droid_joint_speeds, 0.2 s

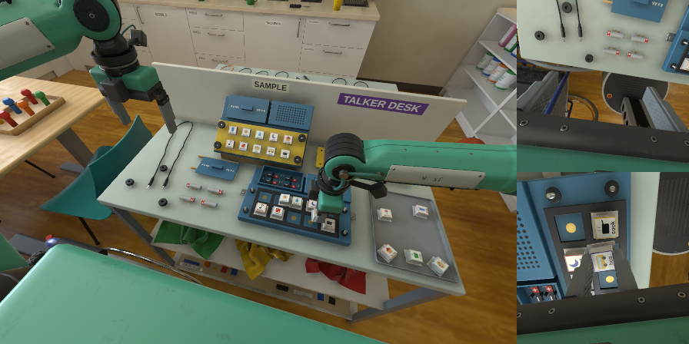R joints 89 30 -99 120 -95 83 -4, 442 -63 73, -1 -1 -100, -100 -9 1, 27. L joints 118 73 -98 121 107 -102 50, 445 365 278, 0 0 -100, 0 -100 0, 110. Torso joints 580. Base. Camera 130 22 567, 63 17 -76, 26 -97 0

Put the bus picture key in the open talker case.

[-0.03, -0.13, 0.04, -0.03, 0.03, 0.01, 0.38, 0.81, 0.00, 0.00, 0.00, 0.00, 0.00, 0.00, 0.00, 0.00, 0.000, 0.000, 0.000, 0.00]
